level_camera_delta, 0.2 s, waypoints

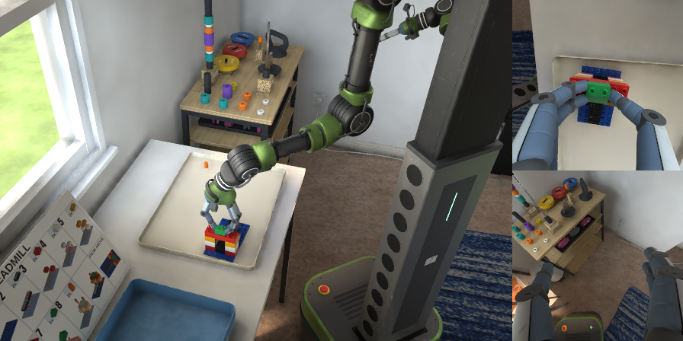R 553 804 1821, -33 69 65, 89 0 45, 126, tips 0 -75 146, 12 74 147, -12 74 147. L -63 1057 1035, 3 98 -18, -96 8 26, 25, tips 0 22 145, 12 -20 147, -12 -21 146. Base. Camera 1166, 2 63 78, 100 -4 0

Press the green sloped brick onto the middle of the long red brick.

R500500500 L501508500500500500485t500476490i500523490m500522491 B500500500
